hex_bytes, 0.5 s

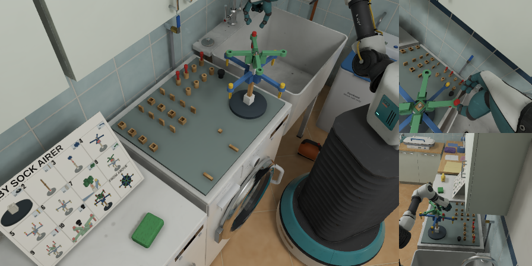R 202 702 1061, -8 99 -8, -88 -3 48, 34, tips 15 22 124, 24 71 125, 6 72 126, -10 40 66, -21 39 60. Base. Camera 1901, 0 79 62, 100 0 0

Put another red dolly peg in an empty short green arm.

7F17F47FE808801800A47800800800800800800800800800800800800800800800A3A83F7F8
